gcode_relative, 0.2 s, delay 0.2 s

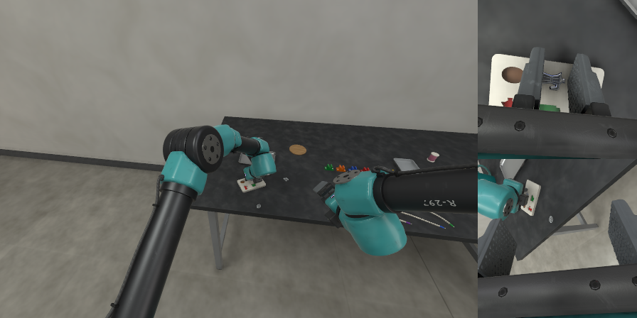R 456 -214 1052, 81 4 -59, -37 -73 -57, 94. L 766 29 830, 53 29 -80, 47 -88 0, 27. Camera 55 9 1512, 77 8 -63, 10 -99 0

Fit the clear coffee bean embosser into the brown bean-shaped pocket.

T2 G91 G1 X-31.7 Y-7.7 Z11.7 A-0.7 B0.2 C5.5 S43.5
